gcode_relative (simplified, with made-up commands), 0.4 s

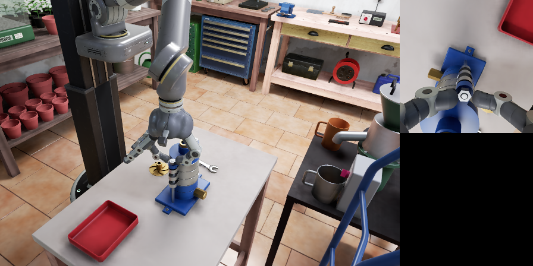R 582 -419 180, 0 0 -100, -97 -24 0, 17, tips 0 -23 158, 30 119 162, 0 18 160, -30 119 162. Camera 889 -949 713, -32 75 -58, 90 42 5

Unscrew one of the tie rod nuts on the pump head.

G91 G1 X0.8 Y1.6 Z-0.1 A0.2 B0.0 C-47.5 S17.6
M100 (thumb) 0.0 1.2 0.0
M100 (index) 0.0 3.8 -4.0
M100 (middle) 0.0 1.4 0.0
M100 (ring) 0.0 4.2 -4.0
